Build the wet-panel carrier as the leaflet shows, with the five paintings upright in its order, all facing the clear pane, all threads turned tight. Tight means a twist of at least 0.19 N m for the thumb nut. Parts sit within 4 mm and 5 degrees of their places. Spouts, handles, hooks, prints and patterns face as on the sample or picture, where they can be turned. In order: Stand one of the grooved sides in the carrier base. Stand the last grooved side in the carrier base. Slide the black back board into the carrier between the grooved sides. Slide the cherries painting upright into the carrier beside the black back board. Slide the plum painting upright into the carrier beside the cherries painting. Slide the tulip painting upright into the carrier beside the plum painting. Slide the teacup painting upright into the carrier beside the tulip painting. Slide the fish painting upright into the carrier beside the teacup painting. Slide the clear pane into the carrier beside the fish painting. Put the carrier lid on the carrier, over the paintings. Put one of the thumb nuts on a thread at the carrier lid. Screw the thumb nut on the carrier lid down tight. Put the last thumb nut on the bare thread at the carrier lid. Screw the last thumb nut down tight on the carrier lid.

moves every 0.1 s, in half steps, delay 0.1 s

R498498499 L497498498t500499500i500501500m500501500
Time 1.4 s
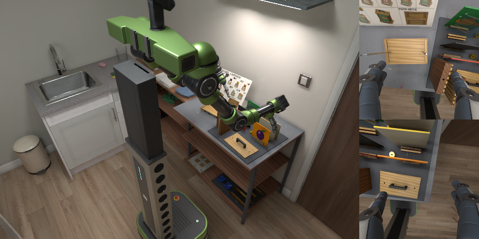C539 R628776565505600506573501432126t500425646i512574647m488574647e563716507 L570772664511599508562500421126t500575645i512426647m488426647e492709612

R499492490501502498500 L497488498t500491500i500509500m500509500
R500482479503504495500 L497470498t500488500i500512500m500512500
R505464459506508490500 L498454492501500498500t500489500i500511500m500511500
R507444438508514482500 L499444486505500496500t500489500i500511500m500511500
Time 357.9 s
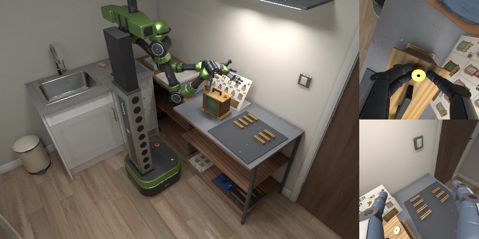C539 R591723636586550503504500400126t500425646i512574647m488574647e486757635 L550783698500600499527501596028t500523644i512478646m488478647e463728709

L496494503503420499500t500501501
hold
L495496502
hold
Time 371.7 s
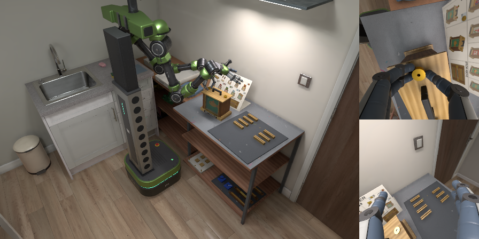C539 R591723636586550503504500400126t500425646i512574647m488574647e486757635 L550783698499600499589501546023t500521645i512482646m488481647e451740716

L498496499503354499500
L497496501503354499500i500498500m500497500
L497496501503362499500t500501500i500498500
L496494503503398499500i500498500
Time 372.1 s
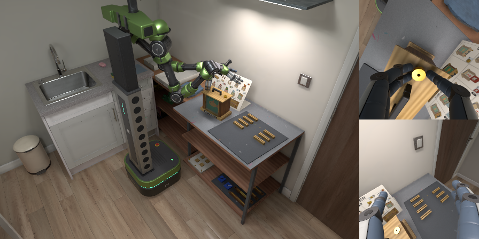C539 R591723636586550503504500400126t500425646i512574647m488574647e486757635 L550783698499600499527501596027t500523645i512479646m488479647e461729710

L495494504
Lm500499500
hold
hold
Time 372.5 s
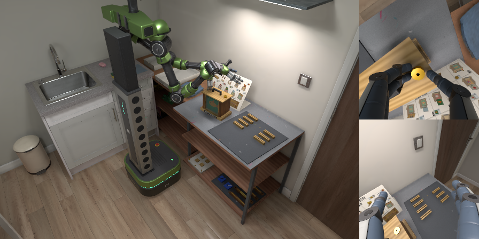C539 R591723636586550503504500400126t500425646i512574647m488574647e486757635 L550783699500600500493500600029t500524645i512477646m488477647e468720708

hold
hold
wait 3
L497498501t500496501i500504501m500505500
L498500499501502498500
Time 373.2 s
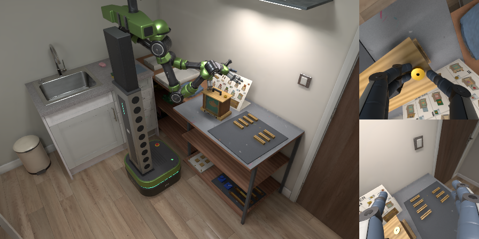C539 R591723636586550503504500400126t500425646i512574647m488574647e486757635 L550783699500600500493500600028t500523645i512478646m488478647e468720708

L498500499501506498500t500495500i500504500m500505500
L498500499500516500500t500494500i500506500m500506500
L497498501500552500500t500494500i500506500m500506500
L497498501500592500500t500499500i500501500m500501500
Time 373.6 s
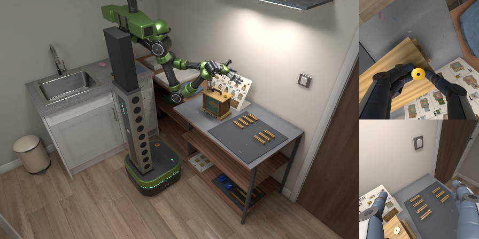C539 R591723636586550503504500400126t500425646i512574647m488574647e486757635 L550783698500600500503500600019t500519647i512482647m488483647e467722708

L496500500500624500500t500492496i500506497m500505497
L497500501500640500500t500484493i500511495m500511495
L497498501501644498500t500479490i500515494m500515494
L497496501501646498500i500513495
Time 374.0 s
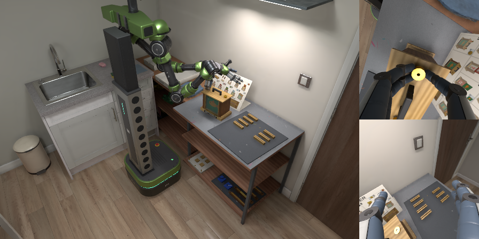C539 R591723636586550503504500400126t500425646i512574647m488574647e486757635 L550783698498600499567502574016t500517645i512484646m488484646e457734712

L496496500502646497500i500514495
L496496500500638496500t500481492
L497496501500600496500
L497496501
